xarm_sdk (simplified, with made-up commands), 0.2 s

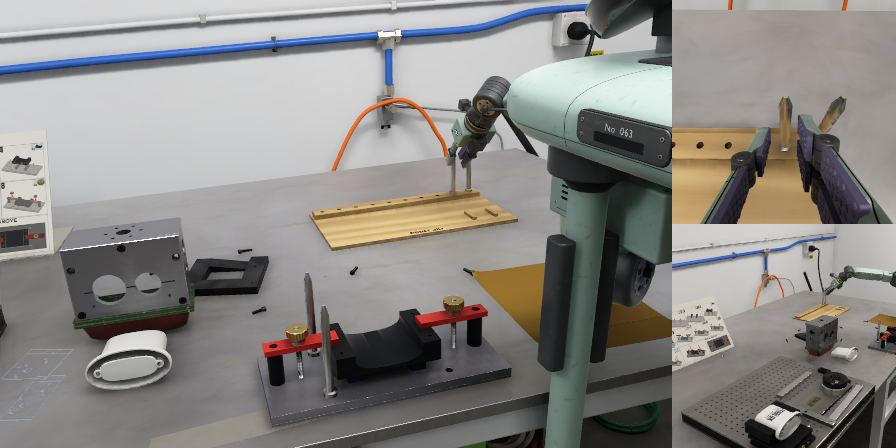R 903 -88 122, 71 0 -71, -1 -100 0, 26. Base. Camera -461 563 516, 91 -22 -35, -25 -97 -6
arm.set_servo_cartesian([903.4, -87.6, 121.9, -179.9, -44.9, -0.4])
arm.set_gripper_position(183)
base.move(0.0, 0.0, 0.0)

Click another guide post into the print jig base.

arm.set_servo_cartesian([926.4, -87.7, 115.9, -180.0, -44.9, -0.4])
base.move(0.0, 0.2, 0.0)
